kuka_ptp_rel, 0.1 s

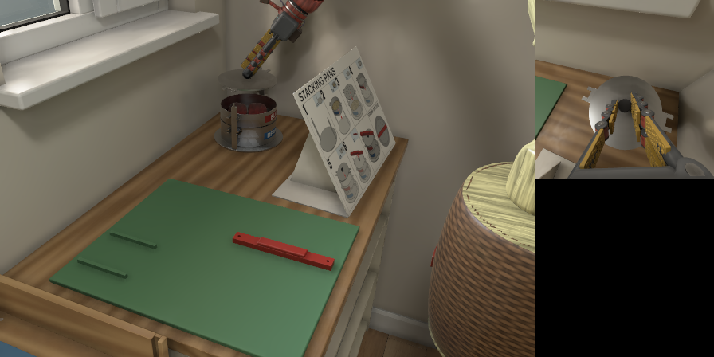R joints 25 33 18 76 49 37 94, 798 -224 213, 55 24 -80, 41 -91 0, 26. Torso joints 224. Base. Camera 119 876 626, 42 -75 -51, -87 -50 2

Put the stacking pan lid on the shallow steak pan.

PTP_REL {A1 0.13, A2 0.75, A3 -0.02, A4 -0.60, A5 -0.53, A6 0.76, A7 -0.82}
GRIP(0.0)
